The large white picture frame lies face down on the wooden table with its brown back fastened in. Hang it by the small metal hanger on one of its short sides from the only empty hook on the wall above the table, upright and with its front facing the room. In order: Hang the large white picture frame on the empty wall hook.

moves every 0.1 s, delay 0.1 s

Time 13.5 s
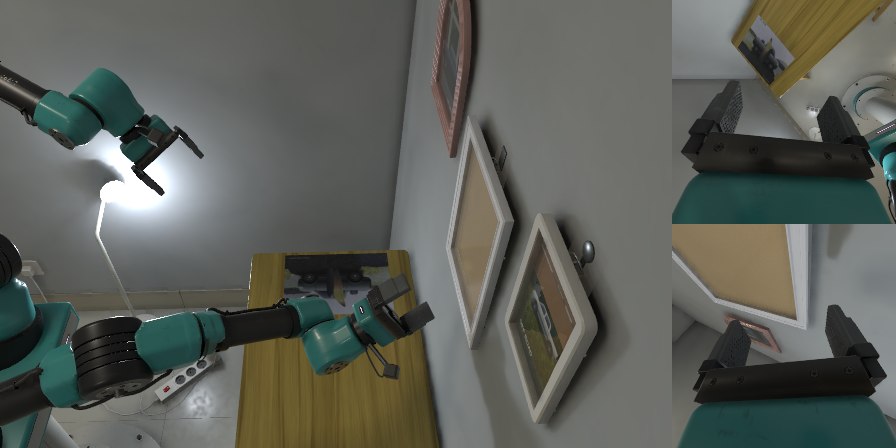C547 R535703399583450525551586501094 L420681459557581488430540442094

R452506499
R458503500
R470502499
R484501500
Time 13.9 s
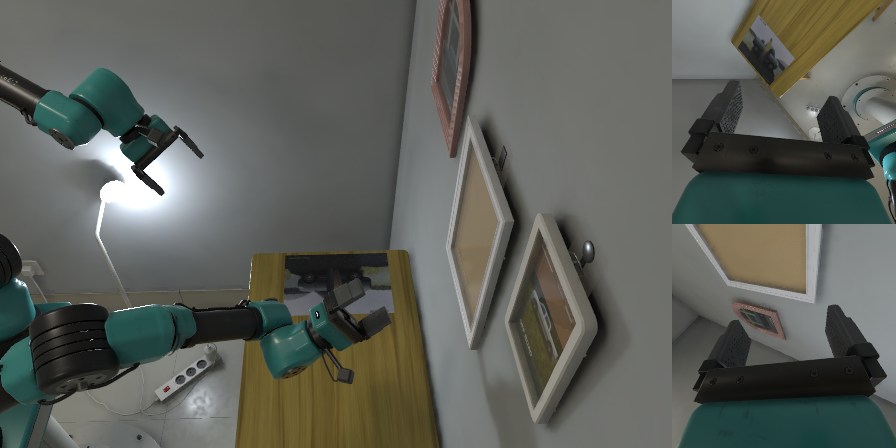C547 R513706399583450525551586501094 L420681459557581488430540442094

hold
R500500501
hold
hold
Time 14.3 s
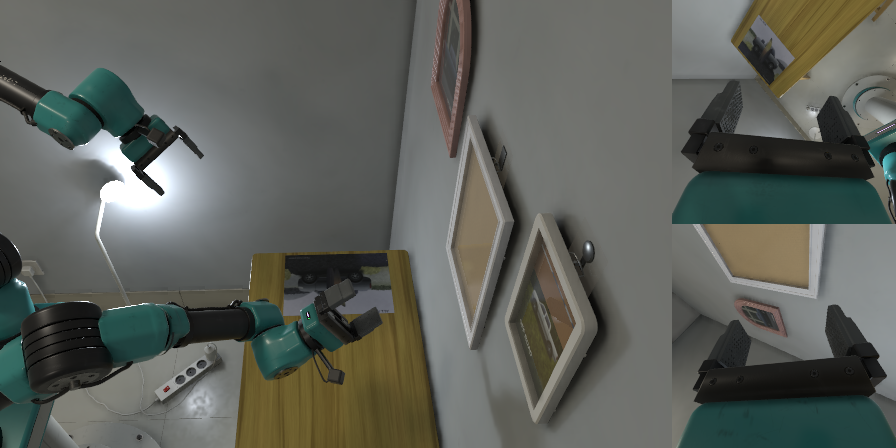C547 R511707399583450526551586501094 L420681459557581488430540442094

hold
hold
hold
hold
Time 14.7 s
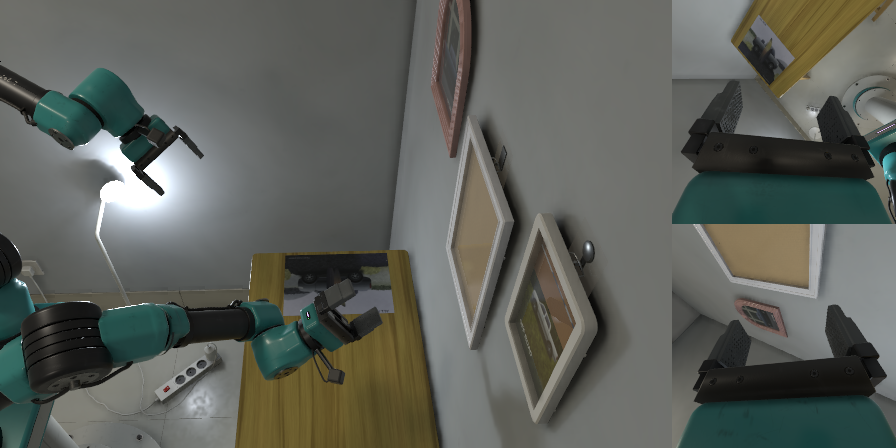C547 R511707399583450526551586501094 L420681459557581488430540442094

hold
hold
hold
hold
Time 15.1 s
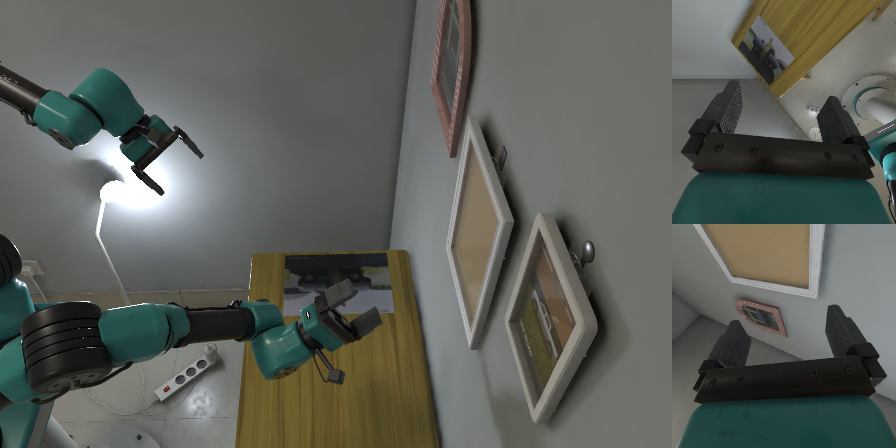C547 R511707399583450526551586501094 L420681459557581488430540442094

done
